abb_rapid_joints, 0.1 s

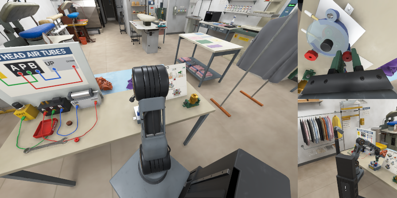R joints 38 15 113 0 51 35, 379 -247 122, 0 0 -100, 96 29 0, 24. Torso joints 495. Base. Head -48 45. Camera -5 106 665, 47 -52 -71, -74 -67 0
MoveAbsJ [37.8,15.1,113.5,0.0,51.2,35.1], vmax, fine, tool0;
g_MoveTo 24.1;
Set_torso [495.1];
Set_base [0.0,0.0,0.0];
Set_head [-48.1,45.2];

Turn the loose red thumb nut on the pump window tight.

MoveAbsJ [38.2,14.9,113.6,0.5,51.2,61.5], vmax, fine, tool0;
g_MoveTo 14.3;
Set_head [-47.9,45.2];
